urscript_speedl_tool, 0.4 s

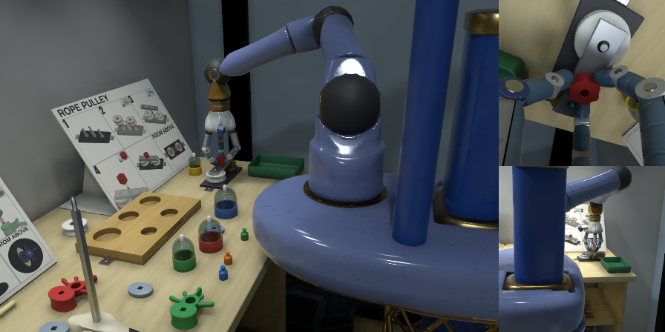R -94 434 1176, -1 100 1, -91 -1 41, 25, tips 0 -18 146, 18 12 146, -19 11 146. Base. Camera 494, -1 36 93, 100 3 0

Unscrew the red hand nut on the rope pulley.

speedl(in_tool([-0.003, 0.001, 0.000, 0.02, 0.01, -2.02]), a=5)
rq_move(236)
set_thumb([0.000, 0.000, 0.000])
set_index([-0.002, -0.003, -0.001])
set_middle([0.001, 0.004, 0.002])
set_base([0.000, 0.000, 0.000])
